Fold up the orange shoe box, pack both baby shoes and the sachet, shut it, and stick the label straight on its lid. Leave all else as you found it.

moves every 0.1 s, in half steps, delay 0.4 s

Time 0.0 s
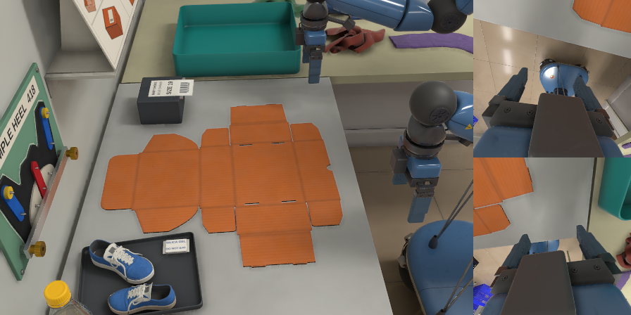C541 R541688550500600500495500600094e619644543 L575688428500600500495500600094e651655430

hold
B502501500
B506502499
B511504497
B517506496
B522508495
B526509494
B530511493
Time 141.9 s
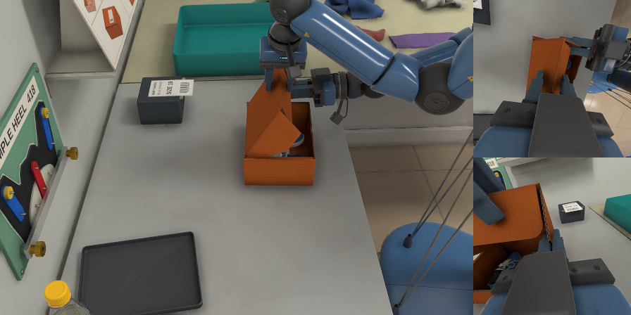C541 R517678514400507500500499600015e648653538 L516664496495596528600506498036e587637450

R549496504
R559494505
R553494505498500499500
R511496510488506493500
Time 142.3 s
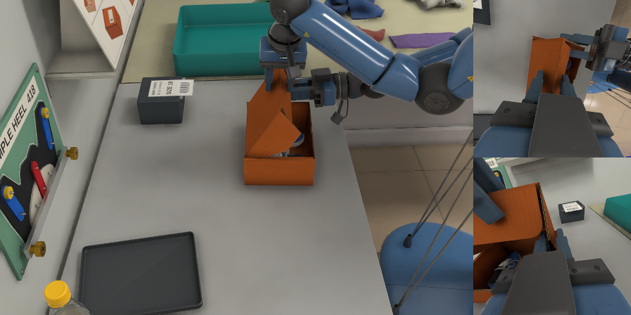C541 R517678514400507500500499600020e649653538 L516664496495596528600506498036e587637450

R469500514476512486500 L502504499501500502500
R447500518471512483500 L512516499502500514500
R445502521471514483500 L526528497501500527500
R446500522471514483500 L536540497500500531500
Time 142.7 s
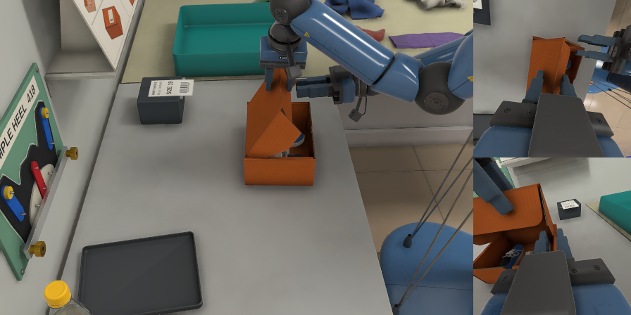C541 R529678515400508500500501600020e659652542 L516664496495596528600506498036e587637450

R446500522468514481500 L538550496500500531500
R442496523469516483500 L534552495498500532500
R438492524471518483526 L537558492497502528500
R432488526471518485500 L542570493496504524500
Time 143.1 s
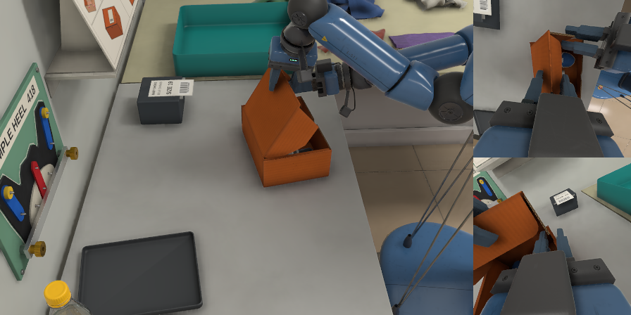C541 R518678519403521506511522597021e652652539 L518665497480593530598521499036e594641448

R427484528472520487500 L546578492492508519529
R421482529472522487500 L549576491490512501500
R423486530471522485500 L545562490
R494504500499500498500 L494502502499500498500
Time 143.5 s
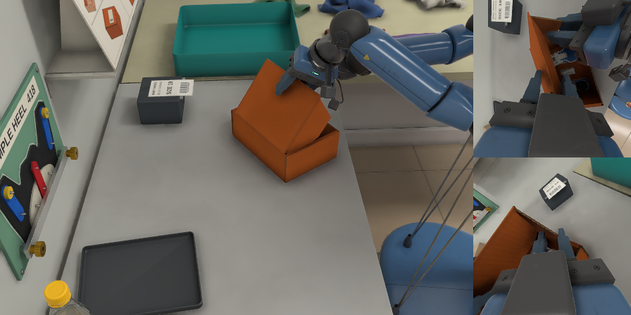C541 R511680522408538507523541588026e643653536 L521670497450581531586551505041e612649442

hold
hold
R499498502
hold
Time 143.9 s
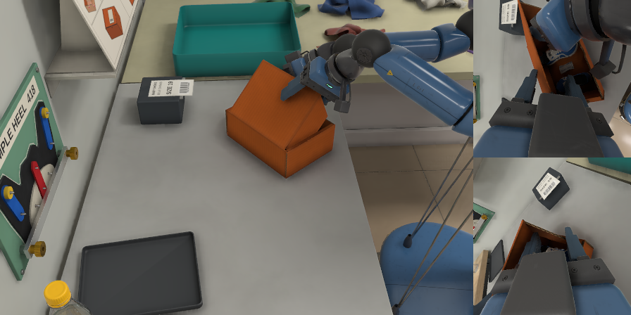C541 R505681523410544506529548583050e636652535 L525675496440574530579561506066e624652436

R503498503
R523488519
R547474537
R555474554
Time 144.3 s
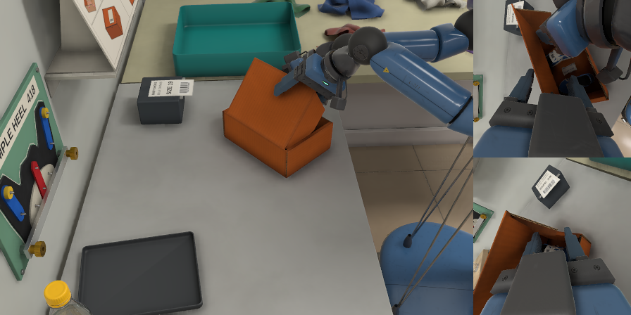C541 R505682523411546506530548583048e636652535 L522673497439573530578562507070e623652437

R547480562 L502502499499500498490
R529488565494504502500 L497500503500492494490
R510492561488506501500 L494498508501484489490
R489498554479510499500 L491498513503480487500
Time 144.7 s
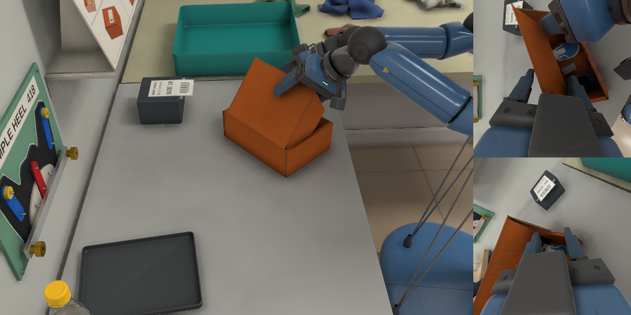C541 R512678529411546506530548582048e642653536 L522673497439574530578562506070e622652437

R475502548473514499500 L492500510502478485481
R466504544469516500500 L492498510502478485500
R462502545467518500500 L493498512502480485500
R462502545467516498500 L493498512503480487500
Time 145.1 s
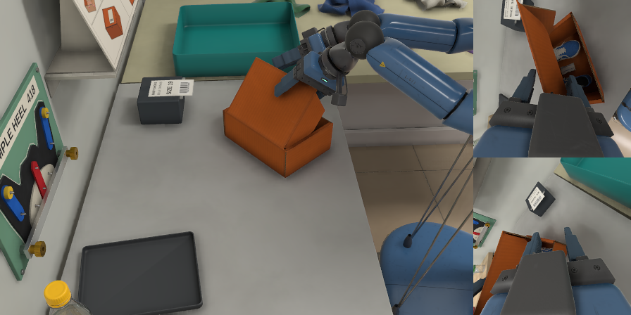C541 R517675542411546505532553578048e649653537 L522672498441576526581558514060e620651439

R462502545467516498500 L492496510503478487497
R461502541467516500500 L493496512503478487500
R462504537467516500500 L493496512502480485500
R457506532469516500500 L493498512502480485500
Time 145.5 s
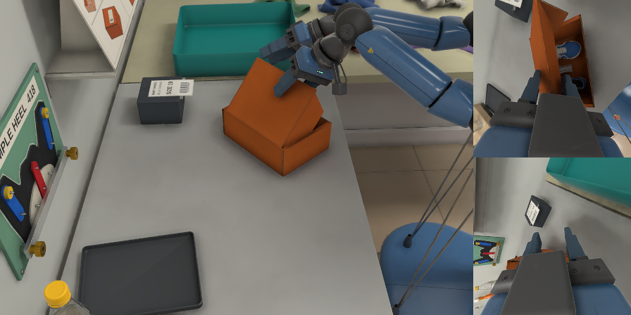C541 R510676552412547505541570559048e642653538 L520672500446582518583548528044e614649444

R450506523471514499500 L493498512503480487500
R439508512475512498500 L495496512503480487500
R426512503479510499500 L495496512503478487503
R421516492482508501500 L493496512503478487500
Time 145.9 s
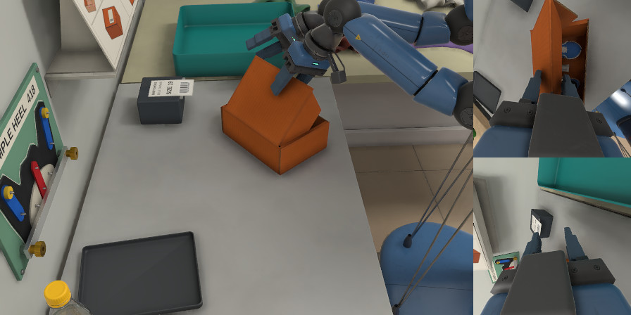C541 R501677561413548503546582534048e632651540 L518671503453587511582539543042e607647450

R422516485484508500500 L494496510503480487494
R423516481483508498500 L495498505502488491500
R427514480483508498500 L499500502
R455508487490506501500
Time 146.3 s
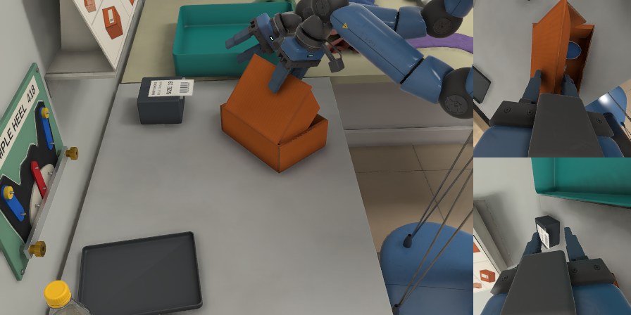C541 R486679563413549502549586514048e617648544 L517670505460591506577530557042e601643455

R486502493
R499500498500500500500
hold
hold
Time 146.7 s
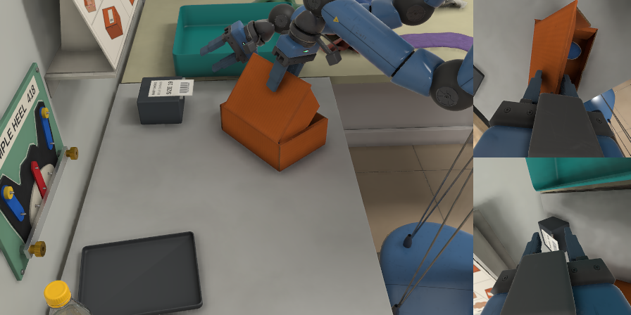C541 R470683559413550501550587500048e600640545 L516670506464593504573526563036e597640458

L500500500
hold
hold
L508512506495500505500
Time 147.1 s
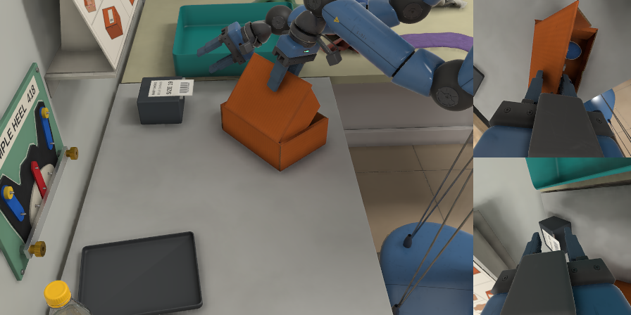C541 R469683559413550501550587499048e598638545 L517670506464593504574526563036e598640458

L516524512490500511500
L519532516489500513500
L516532514489500513500
L516534512489500513500
R500500500 L513534511491500513535
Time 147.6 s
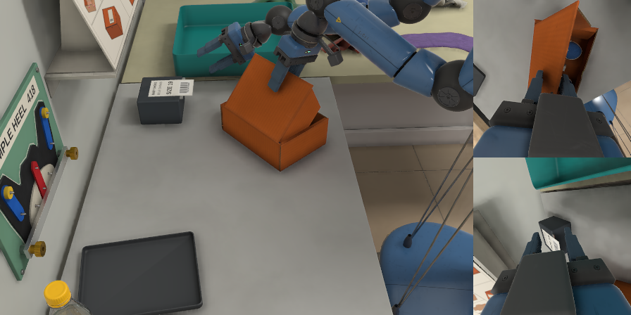C541 R469683559413550501550587500048e598638545 L517671507462592502573529562036e598641458

L513526509497500505500
L513518509503502497500
L510510508504502493500
L510508508504502493500
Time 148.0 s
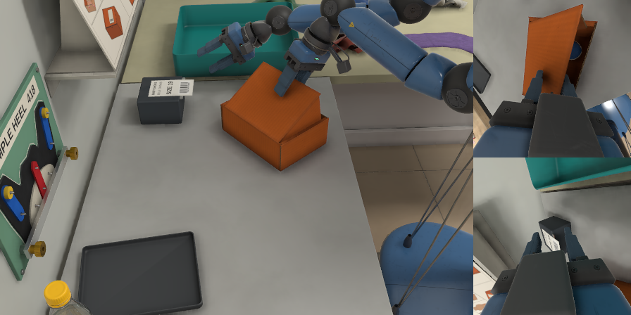C541 R470683559413550501550587500048e598638545 L521678510452587494569542559037e604643459

L511506510507502494500
L513506509507502494500
hold
L504504501
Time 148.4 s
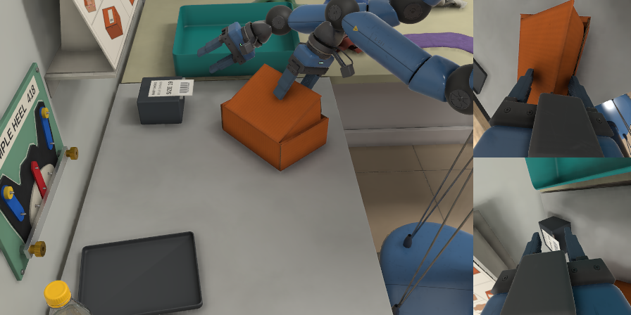C541 R470683559413550501550587500048e598638545 L523681512452588494569542559072e606643459

L502504501
hold
L502504501499500498514
L505506505499498498500
